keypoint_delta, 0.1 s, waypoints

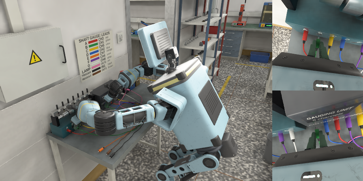R -243 779 1360, -42 87 26, 52 0 85, 12. L -403 778 1095, -43 87 25, 52 0 85, 12. Base. Camera 829, -1 44 90, 100 3 0

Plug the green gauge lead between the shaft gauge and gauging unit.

R483501512502498513489498492 L481501512490498491502498512 B500500500
